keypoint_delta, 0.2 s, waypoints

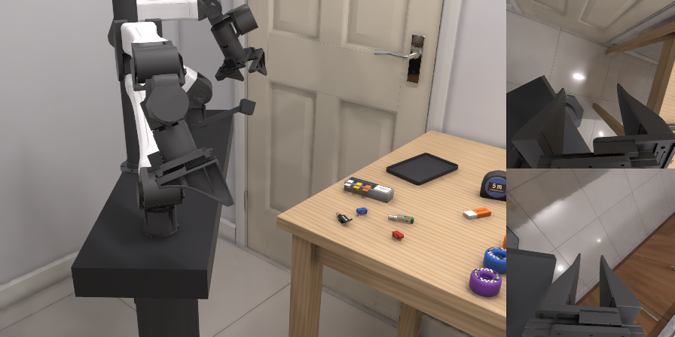R -40 438 835, 37 87 -32, 12 -39 -91, 29. L 2 464 1667, 41 89 19, 87 -33 -36, 75. Camera 649, 0 42 91, 100 0 0

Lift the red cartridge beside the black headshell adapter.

R519493489489504502500508513 L500500500
